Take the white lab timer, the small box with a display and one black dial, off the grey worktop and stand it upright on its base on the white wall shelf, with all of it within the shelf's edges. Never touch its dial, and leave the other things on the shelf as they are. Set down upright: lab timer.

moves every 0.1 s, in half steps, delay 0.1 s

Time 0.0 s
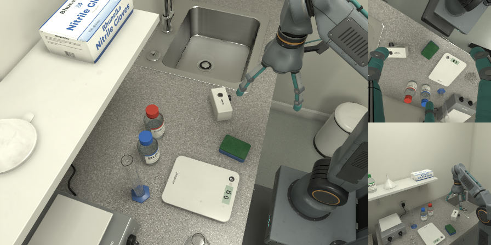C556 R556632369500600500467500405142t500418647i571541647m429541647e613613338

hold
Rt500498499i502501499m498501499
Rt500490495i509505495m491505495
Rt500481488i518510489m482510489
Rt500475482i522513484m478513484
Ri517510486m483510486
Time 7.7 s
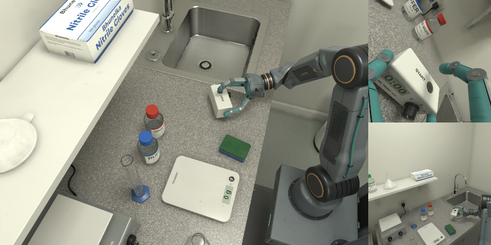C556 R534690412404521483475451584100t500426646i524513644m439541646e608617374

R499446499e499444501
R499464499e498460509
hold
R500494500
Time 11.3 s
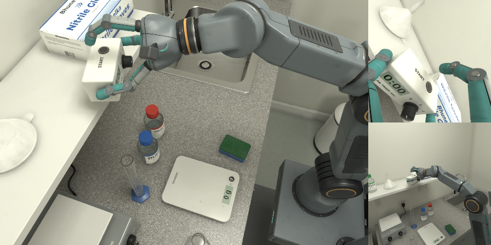C556 R458584346402522501490451587102t500424646i524513644m438539647e588604338

R409524464500500503500
R428530476
R445534483
R467530492
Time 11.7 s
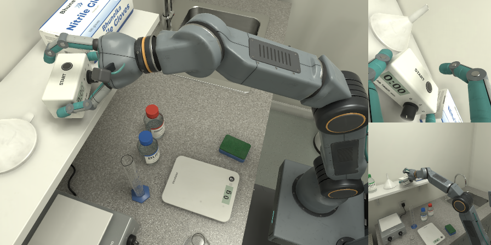C556 R445587340402521501491451587102t500424646i524513644m438539647e577608337

R483524498
hold
hold
hold
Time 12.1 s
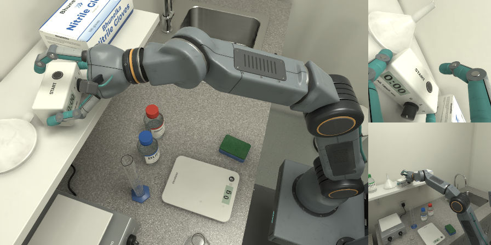C556 R440591339402520501491451587101t500424646i524513644m439539647e574610337

hold
R499506501t500508502m512489503
Rt500499500m500499500
Rt500498500i502501500m498501500
Rt500496499i504502500m495500500
Rt500492499i515509502m490502500
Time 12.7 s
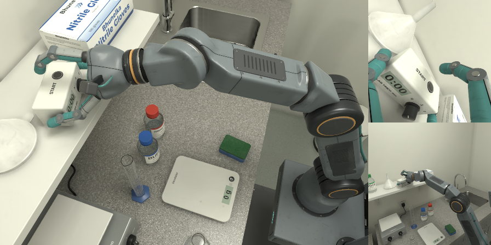C556 R440591339402521501491451587105t500422646i524514644m438543646e574610337

Rt500487496i536521503m478508490
Rt500482491i546527500m472511483
Rt500491495m480507486
R501498501t500499499i521513495m495500496
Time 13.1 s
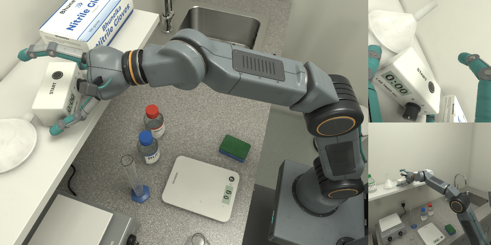C556 R440592339402521501491451587142t500406640i562535648m414551636e574610337

Rt500507504i508505497m506496505
Rm510494508
Rt500505502m511494508
R509498502m509495507
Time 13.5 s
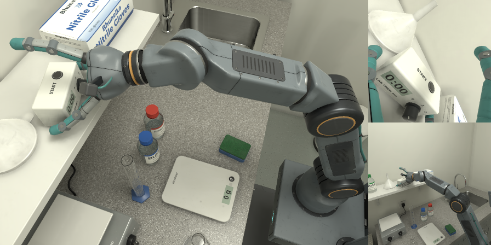C556 R440592339402521501491451587142t500411643i575543644m417548638e574610337

R520498502t500501501m506497504
R540496501499500499500
R564494501500500497500
R585490501
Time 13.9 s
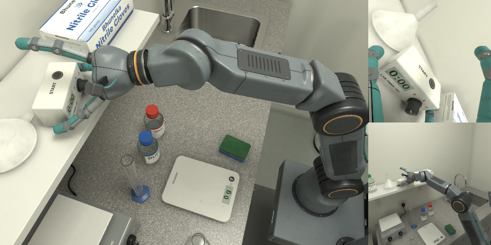C556 R443592339402521501491451587142t500412644i575544644m424544643e576608337

R602486500501500496500
R609482501500500494500
R610478499
R599478500500500494500
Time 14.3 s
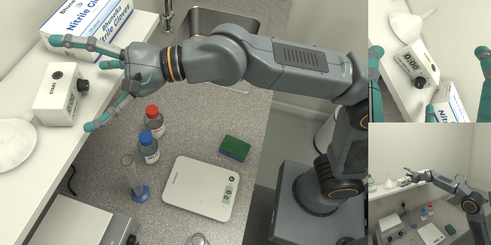C556 R458590339403523501490451587142t500412644i575544644m424544643e591603336

R581480500
R555486501
hold
hold
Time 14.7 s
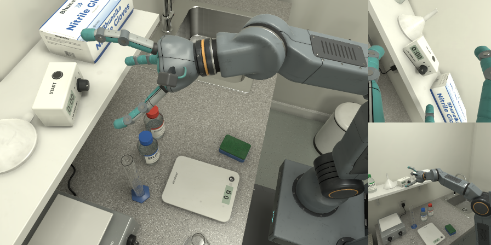C556 R471587338403524501489451587142t500412644i575544644m424544643e604600336

hold
R501498501
hold
hold
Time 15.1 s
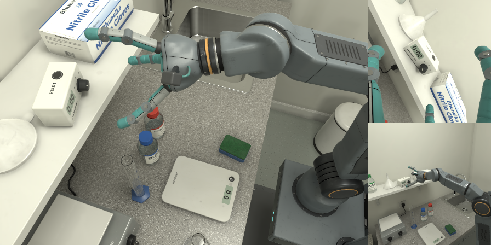C556 R471587339403525501489451587142t500412644i575544644m424544643e605600336

hold
hold
R500498503
hold
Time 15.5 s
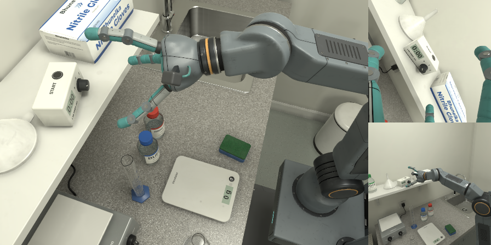C556 R471587339403525501489451587142t500412644i575544644m424544643e605600336

hold
hold
hold
hold
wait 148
done
